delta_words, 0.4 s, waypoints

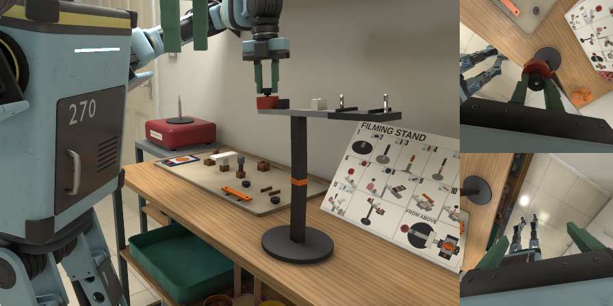R -58 3 568, 0 100 0, -22 0 -98, 110. L 96 118 1018, 5 99 -11, 92 -9 -38, 29. Base. Camera 498, 0 27 96, 100 0 0

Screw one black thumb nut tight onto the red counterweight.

R down 1 tipaway 0 L right 0 tipaway 3 cw 51 tipright 5 close 5 B500500500
